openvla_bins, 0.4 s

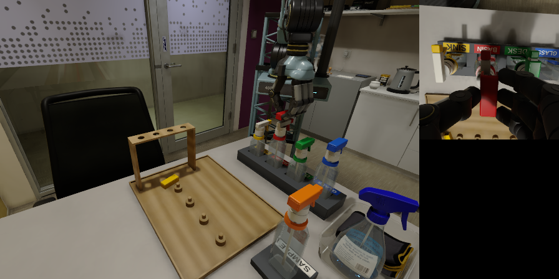R 256 -97 721, -1 89 46, 57 39 -73, 19, tips 0 -22 175, 30 20 178, 0 20 178, -30 20 178. Base. Camera 508, 2 -88 -47

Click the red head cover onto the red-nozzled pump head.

125 133 142 103 135 113 7 128 128 128 128 128 128 128 128 128 128 128 128 128 128 128
